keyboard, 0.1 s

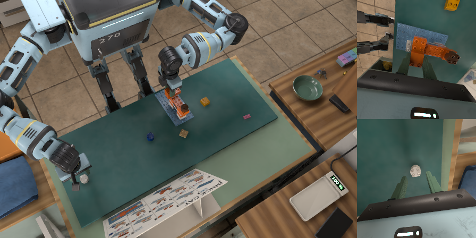R -327 1148 351, 1 100 1, -83 1 -55, 49. L 11 1084 709, 1 100 0, 52 -1 -85, 31. Base. Camera 2019, 4 88 47, 100 -4 0

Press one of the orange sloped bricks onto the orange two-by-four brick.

L> f2 x12
